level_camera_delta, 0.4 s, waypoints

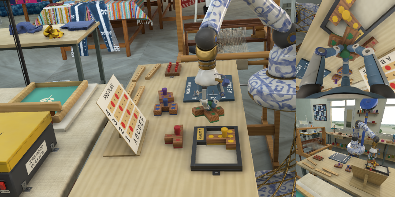R 160 596 1236, 0 100 1, -100 0 -7, 12, tips 0 -14 145, 11 6 145, -14 8 145. Base. Camera 727, -4 40 91, 99 10 0

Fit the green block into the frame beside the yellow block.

R516511373499544500488t500517490i478488485m524485483 B500500500
